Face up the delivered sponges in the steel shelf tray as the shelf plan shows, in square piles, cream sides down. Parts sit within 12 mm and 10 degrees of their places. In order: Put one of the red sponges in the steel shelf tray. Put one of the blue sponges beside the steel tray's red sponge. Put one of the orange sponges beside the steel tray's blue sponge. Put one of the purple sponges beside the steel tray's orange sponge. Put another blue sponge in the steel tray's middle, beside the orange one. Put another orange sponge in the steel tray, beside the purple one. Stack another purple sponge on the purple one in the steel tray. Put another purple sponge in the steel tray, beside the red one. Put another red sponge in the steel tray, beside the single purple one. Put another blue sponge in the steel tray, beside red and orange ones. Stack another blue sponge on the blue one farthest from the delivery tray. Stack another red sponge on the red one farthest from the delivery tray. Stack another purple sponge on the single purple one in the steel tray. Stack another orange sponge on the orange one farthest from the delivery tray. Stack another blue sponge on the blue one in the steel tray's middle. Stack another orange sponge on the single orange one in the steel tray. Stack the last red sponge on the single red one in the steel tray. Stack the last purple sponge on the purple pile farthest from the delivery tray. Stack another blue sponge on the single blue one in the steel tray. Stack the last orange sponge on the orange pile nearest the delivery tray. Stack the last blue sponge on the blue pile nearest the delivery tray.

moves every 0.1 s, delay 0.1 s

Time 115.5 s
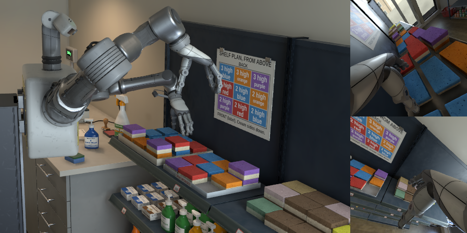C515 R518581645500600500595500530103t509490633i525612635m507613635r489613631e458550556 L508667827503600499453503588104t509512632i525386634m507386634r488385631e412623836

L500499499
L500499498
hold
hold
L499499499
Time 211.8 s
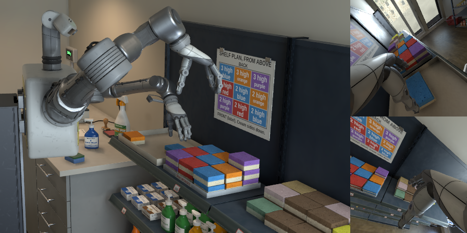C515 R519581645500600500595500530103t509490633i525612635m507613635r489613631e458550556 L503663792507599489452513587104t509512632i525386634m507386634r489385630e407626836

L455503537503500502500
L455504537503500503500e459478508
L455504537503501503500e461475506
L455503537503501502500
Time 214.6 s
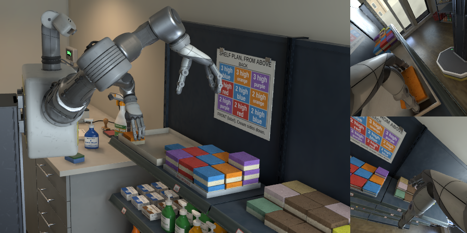C515 R519581645500600500595500530103t509490633i525612635m507613635r489613631e458550557 L454676834500600499455501589104t509509633i525388635m507387635r489388631e364604840

Lt500503499i500500501
L499502499t501494502i500503501m500501501r500504500
L499502499t501488503i500506502m500501501r500504500
L498500500t501488503i500508502
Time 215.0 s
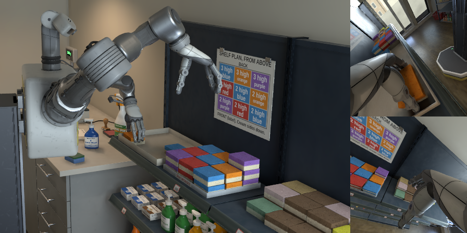C515 R518581645500600500595500530103t509490633i525612635m507613635r489613631e458550557 L454677834500600500455500589104t509511633i525387634m507391635r489392631e364605840

L498494500t501487503
L500486499t501487503r500501500
L505473493i499505501
L512465485
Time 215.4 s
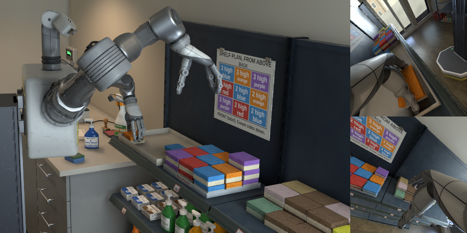C515 R519581645500600500595500530103t509490633i525612635m507613635r489613631e458550557 L454675834500600500455500589104t509511632i525390635m507391636r489394631e364604840

L525469474r500501500
L535479464
L541487459
L543490458500499500500
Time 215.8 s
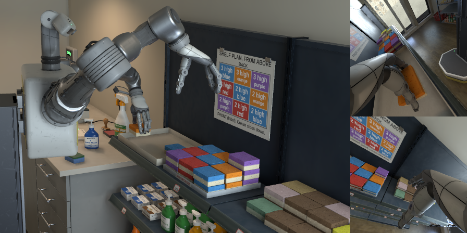C515 R518581645500600500595500530103t509490633i525612635m507613635r489613631e458550557 L463664825500600500455500589100t509507633i525390636m507391636r489395631e369603841

L543491458
L542491457
L541492458
L541492458t500494501r500501500
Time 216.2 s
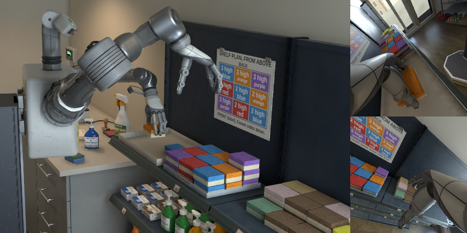C515 R519581645500600500595500530103t509490633i525612635m507613635r489613631e458550557 L481661808499600500454499589095t510504634i524394637m507391636r489395631e386613842

L541491458500499499500t499495501e549513492
L542491457t499495501
L542492458t499495501
L542492458499499499500t499495501i501499499
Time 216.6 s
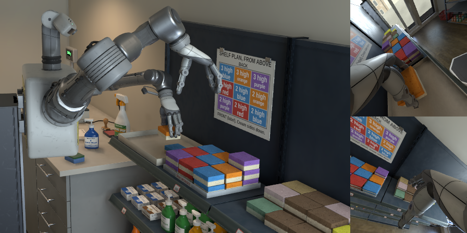C515 R519581645500600500595500530103t509490633i525612635m507613635r489613631e458550556 L498657791499600501454499589094t510504634i524395637m507391636r489396631e407619838

L542492458t499495501
L541492458t499495501
L541492458t499495501
L541492459500499498500t498496500
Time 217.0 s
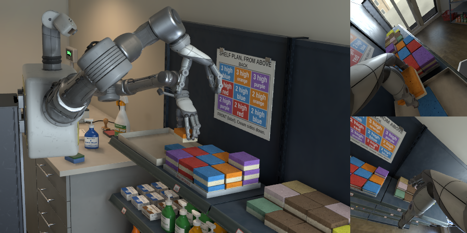C515 R519581645500600500595500530103t509490633i525612635m507613635r489613631e458550556 L515654773499600500453499588093t510503635i525395637m507391636r489396631e428622830

L542492459t498496500
L542492459t498496500
L541492459500499499500t498496501
L540493460t498496501
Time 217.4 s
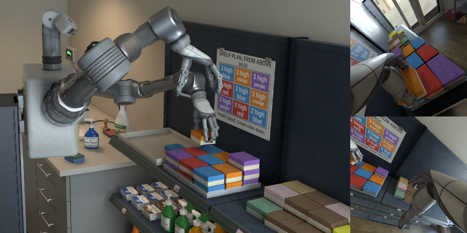C515 R519581644500600500595500530103t509490633i525612635m507613635r489613631e458550556 L533651756499600500452500588092t510502635i525396637m507391636r489396631e448622817

L536498464t498496501m500501500
L531503470t498495500
L519509481t498495500
L508510492t498496500
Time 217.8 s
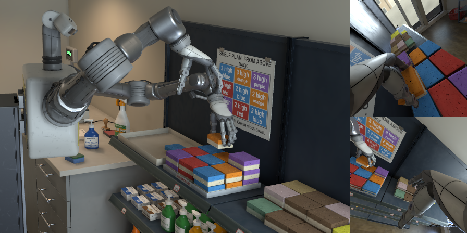C515 R519581644500600500595500530103t509490633i525612635m507613635r489613631e458550556 L547650742499600500452499588093t510503635i525396637m507392636r489396631e463619802

L501508500t498497500
Lt498497500
Lt498497500
Lt498496501r500501500
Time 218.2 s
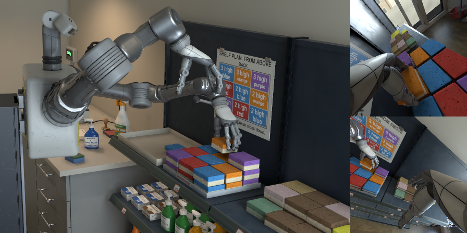C515 R519581644500600500595500530103t509490633i525612635m507613635r489613631e458550556 L551653738500600500452500588091t510501635i525396637m507392636r489396631e464621799

Lt498496501
Lt498496501
L498500502t498496500
Lt497496500
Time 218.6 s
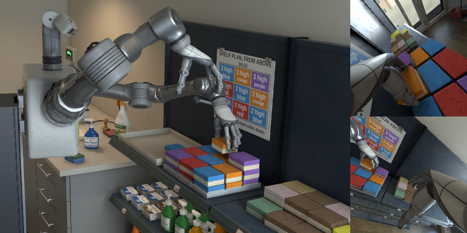C515 R519581644500600500595500530103t509490633i525612635m507613635r489613631e458550556 L551653738500600500452500588091t510502635i525396637m507392636r489397631e464621799

Lt497496500i500498499
Lt497497500
Lt497497500
Lt497497500
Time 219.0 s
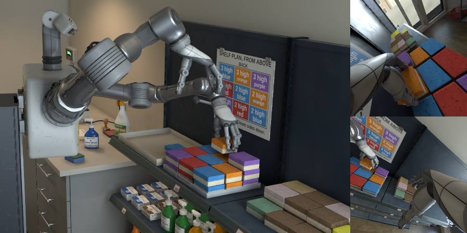C515 R519581644500600500595500530103t509490633i525612635m507613635r489613631e458550556 L551653739500600500452500588090t510501635i525397637m507392636r489397631e464621799

L498500501499499500500t497496500
L498502502497498499500t497496500
L497506503496499499500t497496500
L498511502t497497500
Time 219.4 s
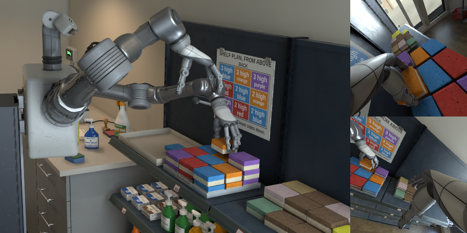C515 R519581644500600500595500530103t509490633i525612635m507613635r489613631e458550556 L551654739501600498450502587090t510501635i525397637m507392636r489397631e463622800

L498512501499500500500t498498500i500499500
L499508500t500500501i500499500
L498503500t500501500m500499500r500499500
L498501501i500499500
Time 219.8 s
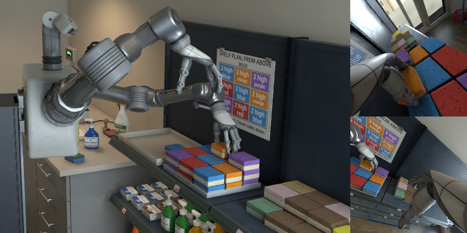C515 R519581644500600500595500530103t509490633i525612635m507613635r489613631e458550556 L551658739500600496450504587091t510501635i525396637m507392636r489397631e462625800

Lt500501500i500499500m500498500r500498500
L498499502t500502500i500498499m500498500r500498500
L497497503498500498500t499504499i500494497m500495499r500495500
L497495503494500496500t499504499r500496500
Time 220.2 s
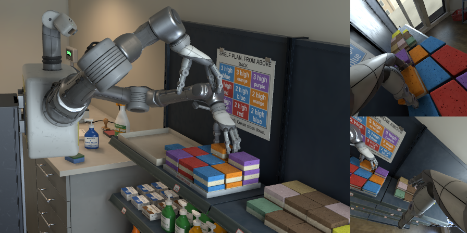C515 R519581644500600500595500530103t509490633i525612635m507613635r489613631e458550556 L551659739501600496450504587095t510504635i525395637m507390636r489395631e462625800

L497493503491500494500t499505498i500495498r500496500
L497493502489501493500t499505498i500496499r500495500
L499494500492501494500i500496499r500494499
L502497496t500503499m500499500
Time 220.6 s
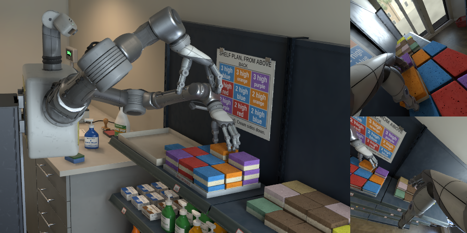C515 R519581644500600500595500530103t509490633i525612635m507613635r489613631e458550556 L550656739509598484452519586104t509509633i525388634m507386635r489388631e458629803

L503499492498500499500i500499500
L503499491499500500500t500501500
L502499494t500501500
L501498497
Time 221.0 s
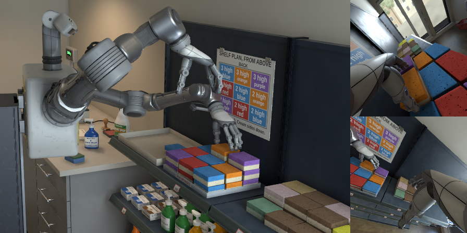C515 R519581644500600500595500530103t509490633i525612635m507613635r489613631e458550556 L552656736510598481453521585104t509512632i525386634m507385635r489385630e458631801

L499495500
L497489502i500499500
L493484506
L488481511501500500500
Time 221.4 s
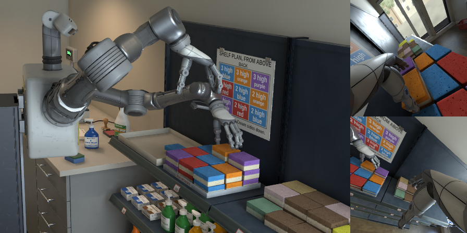C515 R519581644500600500595500530103t509490633i525612635m507613635r489613631e458550556 L552653736510598481452521585104t508512632i525385634m507385635r489385630e459630801

L480486521502500501500
L470496531503500502500e479495526
L463506539504500503500
L459511542504500503500
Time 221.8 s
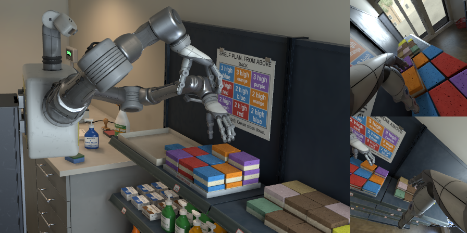C515 R519581644500600500595500530103t509490633i525612635m507613635r489613631e458550556 L544650745509598485452517586104t508512632i525385634m507385635r489385630e454627809

L459512542504500503500
L460513541504500503500
L460512540504500503500
L460513541504500504500
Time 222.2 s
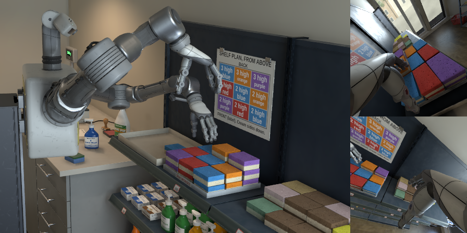C515 R519581645500600500595500530103t509490633i525612635m507613635r489613631e458550556 L528655763506599491451511587104t508512632i525385634m507385635r489385630e438628822

L460513542505500504500
L459514541505500504500
L462514538504499503500
L468516532503500502500
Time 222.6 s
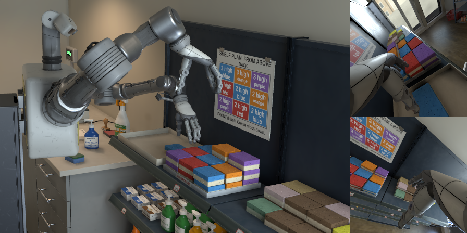C515 R519581645500600500595500530103t509490633i525612635m507613635r489613631e458550556 L514660778503600497451504587104t508512632i525385634m507385635r489385630e422627831

L477517523502500502500
L487515513
L495511505501500501500
L498505501
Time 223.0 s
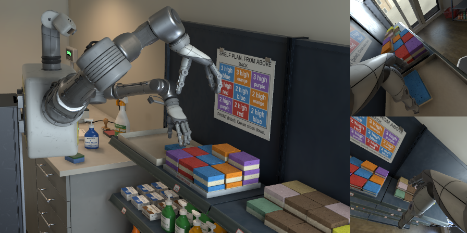C515 R518581645500600500595500530103t509490633i525612635m507613635r489613631e458550556 L504667788500600499450501587104t508512632i525385634m507385635r489385630e411627835

hold
hold
hold
hold
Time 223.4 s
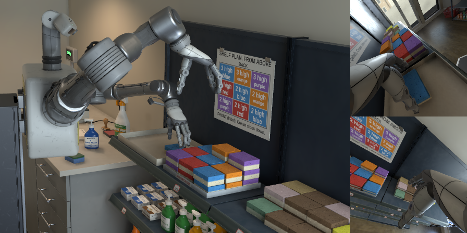C515 R519581645500600500595500530103t509490633i525612635m507613635r489613631e458550556 L504668789500600500450500587104t508512632i525385634m507385635r489385630e410627835

L499508500
L500517500500499500500t500498501i500503501m500503501r500501501
L500522499t500496501m500502500r500502501
L499521499t500493502i499504501m500503500r500507501
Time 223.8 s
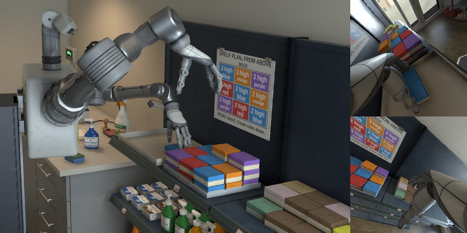C515 R519581645500600500595500530103t509490633i525612635m507613635r489613631e458550556 L504672789500600500450500586104t509511633i525387634m507387635r489385631e410629834

L498515500t500497501i500502501m500503500r500503500
L498508500i500502500m500501500r500504500
Lt500496501i500506502m500501501r500501500
L499503500t500493502i500508502m500502501
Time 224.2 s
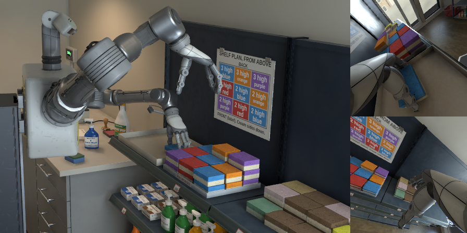C515 R518581645500600500595500530103t509490633i525612635m507613635r489613631e458550556 L504677788500600500449500586104t509510633i525388635m507389635r489390631e409632833

L499503500t500492502i500506502r500502500
L498502500t500493502
L498497500t500493502
L499489499t500493502r500502501
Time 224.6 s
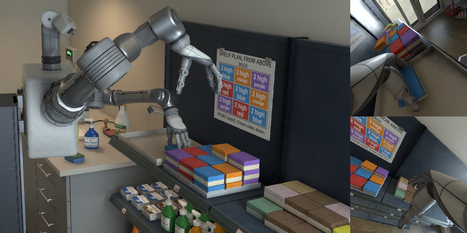C515 R518581645500600500595500530103t509490633i525612635m507613635r489613631e458550556 L504677789500600500449500586103t509509633i525389635m507390636r489391631e409632833

L500475498
L503463496t500494501
L512459490t499494501r500501500
L522461482t499494501i499506501m500501499
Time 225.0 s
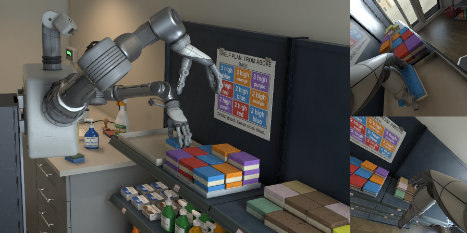C515 R519581645500600500595500530103t509490633i525612635m507613635r489613631e458550556 L505667788500600500449500586100t509507634i525390636m507391636r489392632e411628834

L532467476500501500500t499495502
L537473473t499494502m500502500
L538477471500501500500t499494501i500504500
L537478471t499494501
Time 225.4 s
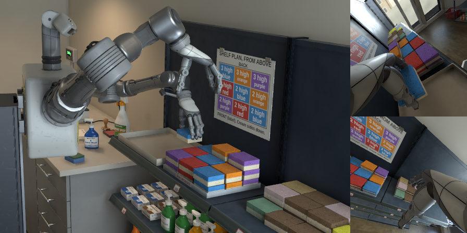C515 R519581645500600500595500530103t509490633i525612635m507613635r489613631e458550556 L519654778500600500450500587097t509506634i525392636m507392635r489392632e426624830

L535480472t499493502m500501500
L532485475500501499500t499493502
L525498480t499494501i500504501r500501500
L517510487t498495500i500504501m500502500
